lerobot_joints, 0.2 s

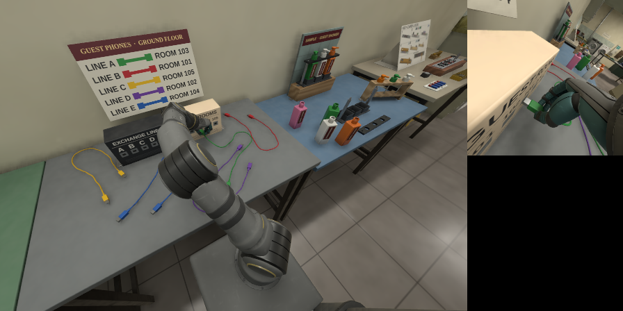R joints -40 39 -47 83 -13 54 104, 585 -49 67, 29 0 -96, 1 -100 0, 9, tips 12 27 104, 17 50 105, 4 47 104. Torso joints 450. Base. Camera 7 121 579, 57 -32 -75, -49 -87 0
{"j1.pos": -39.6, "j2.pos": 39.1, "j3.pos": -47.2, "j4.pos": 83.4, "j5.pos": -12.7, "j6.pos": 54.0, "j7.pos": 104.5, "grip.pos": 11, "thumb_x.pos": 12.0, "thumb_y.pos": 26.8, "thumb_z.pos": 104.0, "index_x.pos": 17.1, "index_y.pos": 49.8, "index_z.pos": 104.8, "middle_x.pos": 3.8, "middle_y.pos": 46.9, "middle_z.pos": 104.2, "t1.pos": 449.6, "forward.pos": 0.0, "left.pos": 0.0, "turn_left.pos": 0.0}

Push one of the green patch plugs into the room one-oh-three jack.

{"j1.pos": -39.0, "j2.pos": 39.6, "j3.pos": -46.9, "j4.pos": 82.4, "j5.pos": -12.4, "j6.pos": 54.1, "j7.pos": 104.3, "grip.pos": 0, "thumb_x.pos": 13.7, "thumb_y.pos": 37.0, "thumb_z.pos": 101.1, "index_x.pos": 16.9, "index_y.pos": 43.4, "index_z.pos": 102.6, "middle_x.pos": 4.0, "middle_y.pos": 43.4, "middle_z.pos": 102.4, "t1.pos": 449.6, "forward.pos": 0.0, "left.pos": 0.0, "turn_left.pos": 0.0}
